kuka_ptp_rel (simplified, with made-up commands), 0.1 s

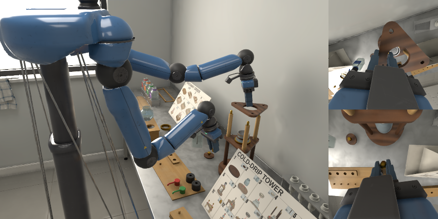R joints -14 11 110 0 -103 0, 530 -103 193, 30 8 -95, 24 -97 0, 19. L joints -20 67 45 1 -99 -6, 737 -35 374, 18 -9 -98, -45 -89 0, 27. Torso joints 738. Base. Camera 2 -996 824, 27 88 -40, 96 -30 1

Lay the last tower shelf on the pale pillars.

R: GRIP(0.5)
L: PTP_REL {A1 -0.50, A2 -1.73, A3 2.76, A4 -0.35, A5 -0.93, A6 0.55}
L: GRIP(0.0)
